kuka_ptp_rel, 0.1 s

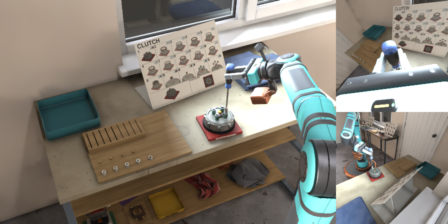R joints 49 -12 117 72 64 83, 562 -284 281, 87 31 -38, 33 -94 0, 33. Camera -161 671 1103, 57 -50 -65, -68 -74 -2

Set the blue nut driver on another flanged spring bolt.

PTP_REL {A1 -0.31, A2 -0.56, A3 0.46, A4 0.01, A5 -1.83, A6 0.81}
GRIP(0.1)
